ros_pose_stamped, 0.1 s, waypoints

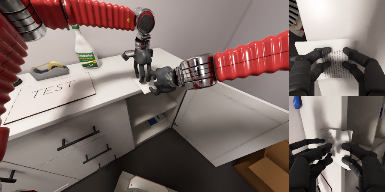R 556 84 847, 55 54 -63, -45 -45 -77, 20, tips 19 -18 147, 18 18 146, -18 19 147, -18 -18 147. L 602 152 837, 2 2 -100, 77 64 3, 25, tips 18 20 147, 18 -21 147, -18 -21 147, -18 20 146. Head 16 44. Camera 190 23 1119, 69 20 -70, 28 -96 0
right_pose: {position: {x: 0.5560, y: 0.0842, z: 0.8469}, orientation: {x: -0.834, y: 0.347, z: -0.166, w: 0.396}}
right_gripper: {position: 0.0203}
right_thumb: {thumb_x: 0.0185, thumb_y: -0.0182, thumb_z: 0.1467}
right_index: {index_x: 0.0184, index_y: 0.0180, index_z: 0.1462}
right_middle: {middle_x: -0.0184, middle_y: 0.0185, middle_z: 0.1470}
right_ring: {ring_x: -0.0184, ring_y: -0.0178, ring_z: 0.1465}
left_pose: {position: {x: 0.6021, y: 0.1518, z: 0.8370}, orientation: {x: 0.427, y: 0.904, z: 0.014, w: 0.005}}
left_gripper: {position: 0.0249}
left_thumb: {thumb_x: 0.0184, thumb_y: 0.0204, thumb_z: 0.1472}
left_index: {index_x: 0.0184, index_y: -0.0205, index_z: 0.1465}
left_middle: {middle_x: -0.0184, middle_y: -0.0206, middle_z: 0.1468}
left_ring: {ring_x: -0.0184, ring_y: 0.0204, ring_z: 0.1465}
head: {pan: 0.279, tilt: 0.769}

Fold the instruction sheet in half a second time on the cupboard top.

right_pose: {position: {x: 0.5582, y: 0.0856, z: 0.8379}, orientation: {x: -0.842, y: 0.351, z: -0.156, w: 0.379}}
right_gripper: {position: 0.0206}
right_thumb: {thumb_x: 0.0184, thumb_y: -0.0188, thumb_z: 0.1469}
right_index: {index_x: 0.0184, index_y: 0.0191, index_z: 0.1463}
right_middle: {middle_x: -0.0184, middle_y: 0.0184, middle_z: 0.1470}
right_ring: {ring_x: -0.0184, ring_y: -0.0191, ring_z: 0.1465}
left_pose: {position: {x: 0.6024, y: 0.1518, z: 0.8361}, orientation: {x: 0.427, y: 0.904, z: 0.014, w: 0.005}}
left_gripper: {position: 0.0262}
left_thumb: {thumb_x: 0.0184, thumb_y: 0.0201, thumb_z: 0.1472}
left_index: {index_x: 0.0184, index_y: -0.0204, index_z: 0.1469}
left_middle: {middle_x: -0.0184, middle_y: -0.0207, middle_z: 0.1475}
left_ring: {ring_x: -0.0184, ring_y: 0.0203, ring_z: 0.1463}
head: {pan: 0.289, tilt: 0.778}
